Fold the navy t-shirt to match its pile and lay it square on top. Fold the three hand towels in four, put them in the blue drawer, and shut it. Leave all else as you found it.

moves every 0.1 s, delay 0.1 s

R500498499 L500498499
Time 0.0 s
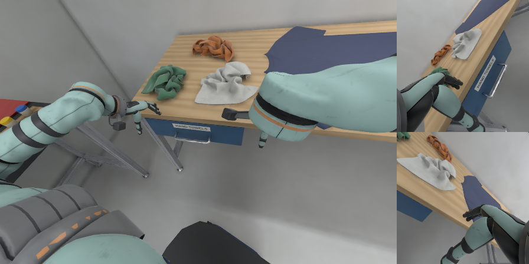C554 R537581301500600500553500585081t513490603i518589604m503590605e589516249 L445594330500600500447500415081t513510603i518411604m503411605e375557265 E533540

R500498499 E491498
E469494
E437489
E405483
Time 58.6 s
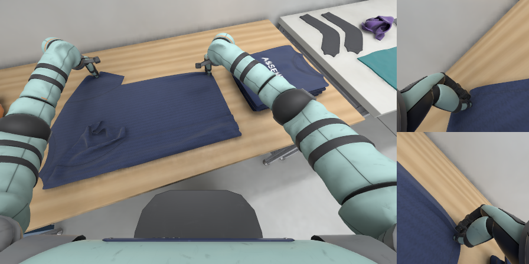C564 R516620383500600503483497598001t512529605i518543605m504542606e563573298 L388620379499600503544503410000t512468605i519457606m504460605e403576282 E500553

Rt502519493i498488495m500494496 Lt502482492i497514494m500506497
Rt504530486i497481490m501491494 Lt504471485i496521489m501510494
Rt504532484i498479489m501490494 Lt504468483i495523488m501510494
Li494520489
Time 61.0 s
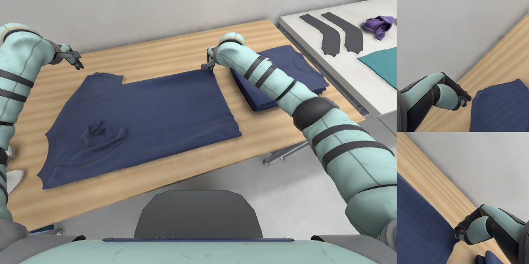C564 R518608378494598519477480595000t513533604i518542606m502539605e578577294 L392596363495599515536516408000t512457601i519460605m503462604e386575264 E500553

R504495492503498501500 L506486481502501501500t498504500i501499500
R503495492504499501500 L506487482502501501500t498504500
R503496493503499501500 L506490484i501499500
R503497495 L504492487500501500500i501498501
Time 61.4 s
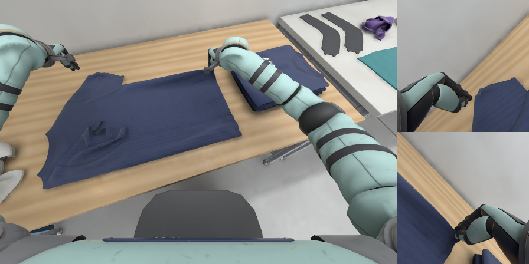C564 R518606375492597524476474594000t513533604i518542606m502539605e583579292 L394591355494598519535520408000t512459600i520460605m503462604e382574257 E500553

R502497497501500501500 L503495492500501500500t497504501i502497501
R501498498 Lt497504500
hold
Li501497501
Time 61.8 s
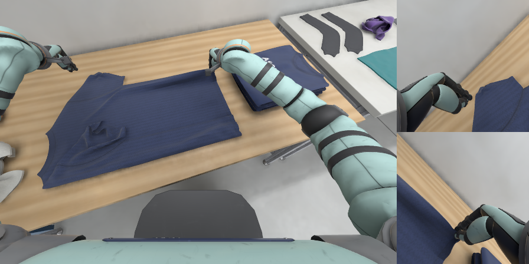C564 R519606374491596526476473593000t513533604i518542606m502539606e584580292 L395589352494598520534520408000t512459599i521460605m503462603e380573255 E500553

Lt496505501
hold
Li501498501
hold
Lt496504501
L500499500t496503500m499496502
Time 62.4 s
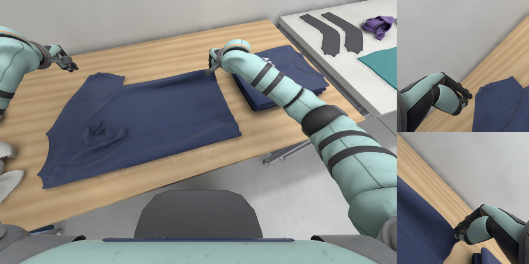C564 R519606374491596526475473593000t513533604i518542606m502539606e584580292 L395589352494598519534520408000t512460599i522457606m503462603e380573255 E500553

L500500504t496511502i501494502m498489504
L499502508499500500500t496523503i502482503m498480504
L498506512497500499500t496528502i500476502m499474502
L498509515497500499500t499522501i499481501m501484499
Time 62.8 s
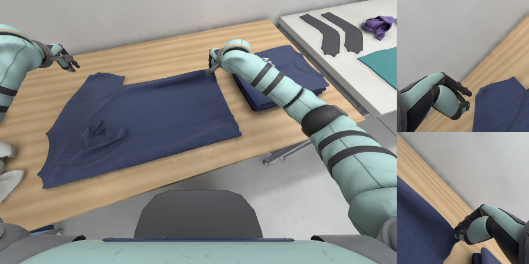C564 R519606374491596526475473593000t513533604i518542606m502539606e584580292 L394591355494598518534519408013t509473601i523447608m501449607e381573257 E500553

L497509516497499499500t501512501i498489500m502489499
L498510515497499499500i498494498
L498510514497499499500t502501502i498495498
L498511514497500499500m500499499
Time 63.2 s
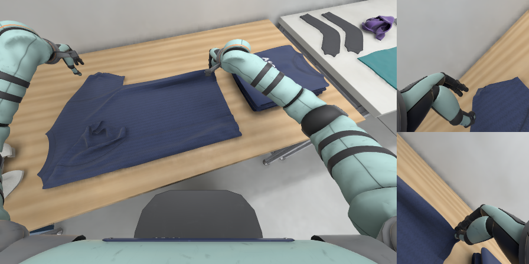C564 R519606374491596526475473593000t513533604i518542606m502539606e584580291 L393596362496599512535513407043t510490602i521435608m503434606e385574263 E500553

L497511514497500499500i498499498
L498512513497499499500t501499501
L498513512498499500500t501499500
L498514511498500500500t501499500
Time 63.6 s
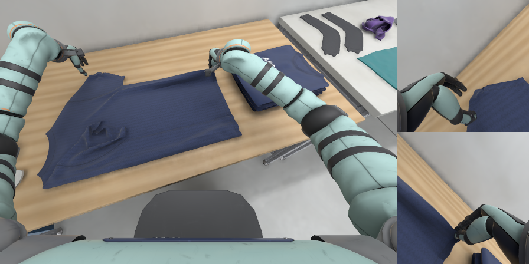C564 R519606374491596526476473593000t513533604i518542606m502539606e584580291 L392602368498600507536507407043t511489604i519433606m503434605e390575270 E500553

L499514511498500499500t501499500
L499514510t501499500i499500499
L499515508499500500500
L498514507499500500500t501500501
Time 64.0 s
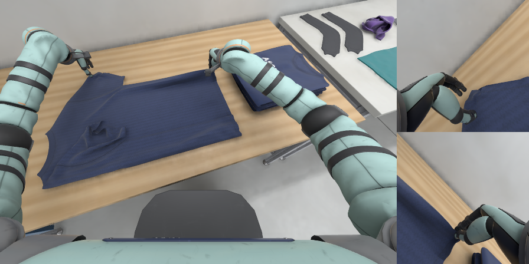C564 R519606374491596526476473593000t513533604i518542606m502539606e584580291 L390610373499600504536504407042t512488604i518433605m503434605e395575275 E500553

L499512505499500500500
L500507503
L501502500
hold
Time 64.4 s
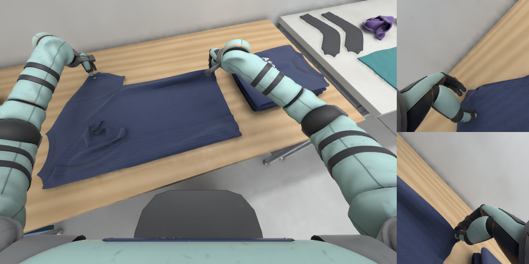C564 R519606374491596526475473593000t513533604i518542606m502539606e584580291 L390615376500600502536502407042t512488605i517433605m503434605e399576278 E500553

hold
L501499499
L502501500
L502503500
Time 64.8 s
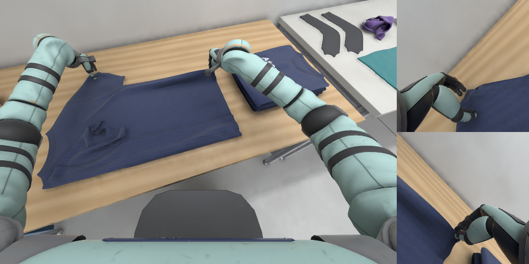C564 R519606374491596526475473593000t513533604i518542606m502539606e584580291 L390616376499600503536503407042t512488605i517433605m503434605e399576278 E500553

L502505499
L502506499
L502505499
L502504499
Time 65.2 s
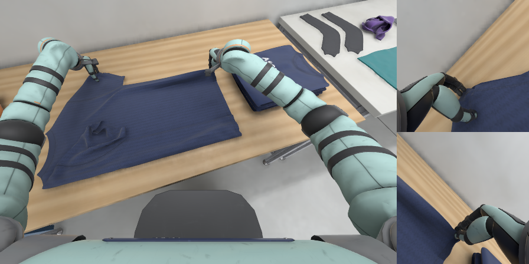C564 R519606374491596526475473593000t513533604i518542606m502539606e584580291 L390619376499600502536503407042t512488605i517433605m503434605e400577279 E500553

L503502499
L502500499
hold
hold
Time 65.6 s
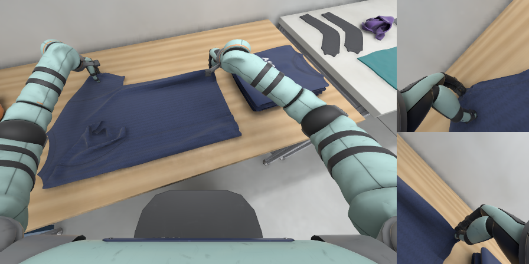C564 R519606374491596526475473593000t513533604i518542606m502539606e584580292 L390620376499600503536503407042t512488605i517433605m503434605e400577279 E500553

hold
Lt501495500i500504500m501505500
hold
Li500504500
Lt501495500i500504500m500505500
Lt501495500i500504500
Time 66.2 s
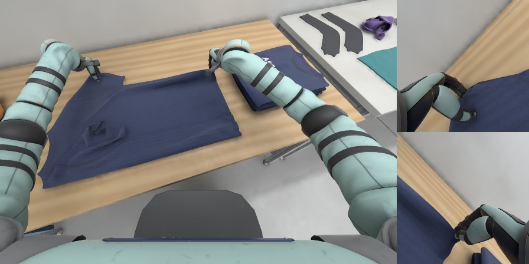C564 R519606374491596526475473593000t513533604i518542606m502539606e584580292 L390620376499600502536502407036t512486605i517437605m504438605e400577279 E500553

Li500504500m500505500
Lt501494499i500504500m500505500
Li500504500m500505500
Lt500494500i500504500m500505500
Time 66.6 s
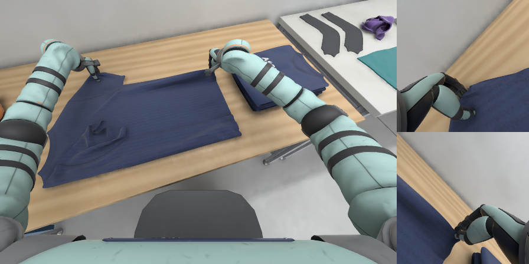C564 R519606374491596526475473593000t513533604i518542606m502539606e584580292 L390620376499600502536502407028t512483605i517441605m504443605e400577279 E500553

Li500504500m500505500
Lt500496500i500504500m500505500
Lt500494500i500504500m500505500
Lt500494500i500504500m500505500
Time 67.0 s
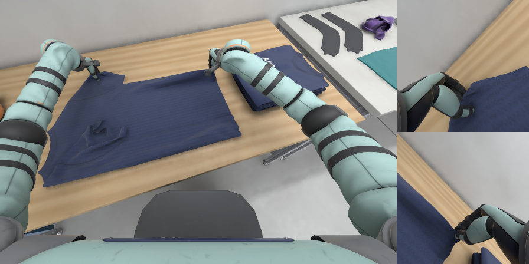C564 R519606374491596526475473593000t513533604i518542606m502539606e584580292 L390620376499600503536503407019t512479605i517446605m504449605e400577279 E500553

Lt500494500i500504500m500505500
Lt500493500i500504500m500505500
Lt500493500i500504501m500505500
Lt500493499i500504500m500505499
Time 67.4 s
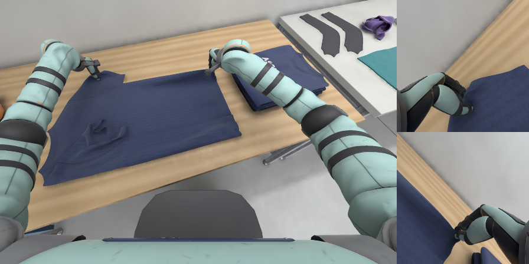C564 R519606374491596526476473593000t513533604i518542606m502539606e584580292 L390620377499600503536503407010t512475605i517451605m504455605e400577279 E500553

Lt500492499i500505500m500506500
Lt500492499i500506499
Lt500497499i500506499
Li500506499m500502499
